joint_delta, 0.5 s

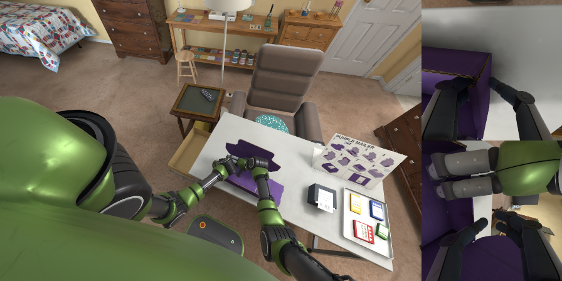R joints -24 11 69 17 -62 -71, 520 114 833, 13 87 -47, -13 49 86, 12, tips 0 -15 145, 12 14 147, -12 14 147. L joints -22 -1 78 -35 -80 -61, 466 124 751, 20 -15 -97, 9 99 -13, 5, tips 0 1 143, 12 -21 146, -12 -20 146. Torso joints 720. Base. Camera 97 31 1713, 48 24 -84, 44 -90 0

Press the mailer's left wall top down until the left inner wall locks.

R487507488493507514501t500500500i500500500m500500500 L501499501501501500496t500491496i500515494m500515493 B500500500
